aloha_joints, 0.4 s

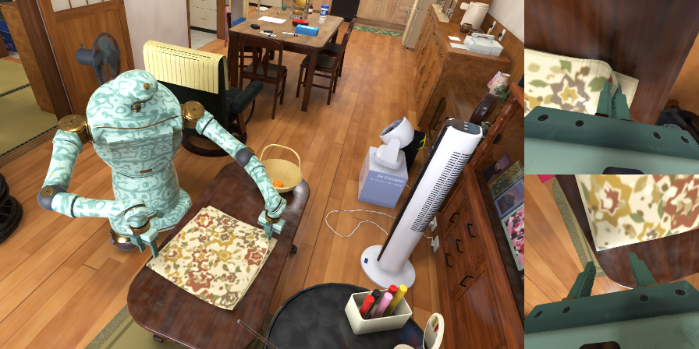R joints 102 23 -82 89 100 -100 -32, 654 -72 574, 10 8 -99, 78 62 13, 56. L joints 85 40 -51 49 95 -103 -19, 694 435 492, -4 -3 -100, 79 61 -5, 4. Torso joints 12. Camera 1501 -82 1598, -69 38 -62, 42 90 9
[1.485, 0.693, -0.893, 0.848, 1.654, -1.790, -0.327, 0.03, 1.773, 0.397, -1.434, 1.547, 1.750, -1.754, -0.566, 0.51, 0.012]

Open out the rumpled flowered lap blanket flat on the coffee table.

[1.556, 0.629, -0.892, 0.671, 1.577, -1.723, -0.450, 0.00, 1.772, 0.398, -1.434, 1.547, 1.749, -1.753, -0.567, 0.51, 0.012]
